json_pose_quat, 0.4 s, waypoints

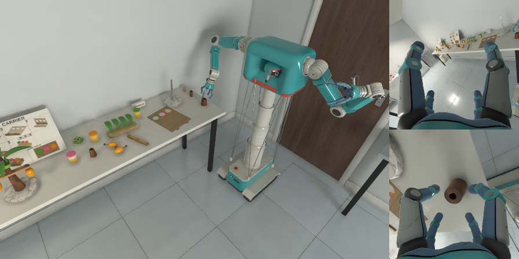R 234 -462 96, 25 -14 -96, -23 95 -20, 71, tips 0 -43 123, 42 0 123, 0 42 123, -42 0 123. L 187 468 522, 72 -69 -13, -66 -73 21, 126, tips 0 73 123, 73 0 123, 0 -73 123, -73 0 123. Base. Camera 1494 793 1163, -52 -57 -64, -75 66 2
{"right": {"position": [0.234, -0.462, 0.096], "rotation": [0.115, -0.129, 0.981, -0.088], "gripper": 0.071, "thumb": [0.000, -0.043, 0.123], "index": [0.042, 0.000, 0.123], "middle": [0.000, 0.042, 0.123], "ring": [-0.042, 0.000, 0.123]}, "left": {"position": [0.187, 0.468, 0.522], "rotation": [0.309, 0.725, -0.204, 0.581], "gripper": 0.126, "thumb": [0.000, 0.073, 0.123], "index": [0.073, 0.000, 0.123], "middle": [0.000, -0.073, 0.123], "ring": [-0.073, 0.000, 0.123]}, "base": [0.000, 0.000, 0.000]}

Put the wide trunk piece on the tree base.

{"right": {"position": [0.248, -0.465, 0.041], "rotation": [0.120, -0.129, 0.980, -0.093], "gripper": 0.072, "index": [0.043, 0.000, 0.123], "middle": [0.000, 0.043, 0.123], "ring": [-0.043, 0.000, 0.123]}, "left": {"position": [0.188, 0.468, 0.521]}}
